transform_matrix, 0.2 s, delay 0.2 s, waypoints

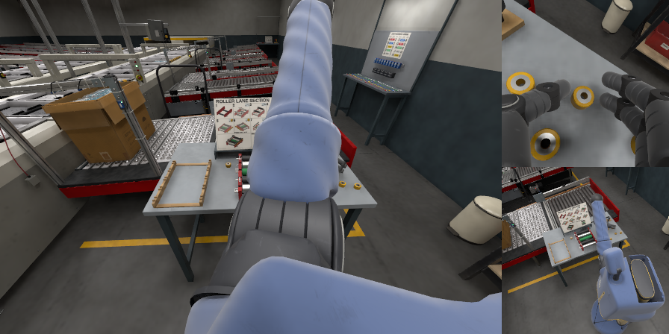R -152 -1015 40, -65 -41 -64, -68 69 25, 38, tips 0 -30 176, 15 30 177, -15 30 178. Base. Head -74 37. Camera 75 -93 653, 22 -77 -60, -96 -28 0
matrix: -0.346 -0.677 -0.650 -0.152 -0.595 0.694 -0.406 -1.015 0.725 0.246 -0.643 0.040; gripper: 0.038; thumb: 0.000 -0.030 0.176; index: 0.015 0.030 0.177; middle: -0.015 0.030 0.178
base: 0.000 0.000 0.000
head: -1.288 0.640

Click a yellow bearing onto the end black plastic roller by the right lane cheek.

matrix: -0.349 -0.681 -0.644 -0.154 -0.598 0.691 -0.406 -1.016 0.721 0.244 -0.648 0.026; gripper: 0.041; thumb: 0.000 -0.032 0.176; index: 0.015 0.031 0.178
head: -1.275 0.642
